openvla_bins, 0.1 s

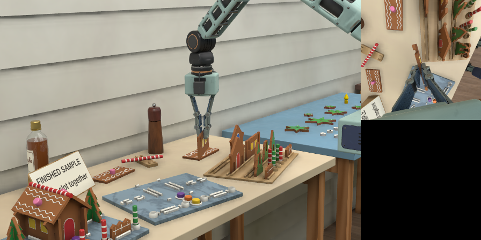R 69 38 1732, 3 98 22, 97 2 -23, 7. Base. Camera 549, -3 -98 -22

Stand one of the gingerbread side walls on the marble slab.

117 128 113 128 114 125 12 128 128 128
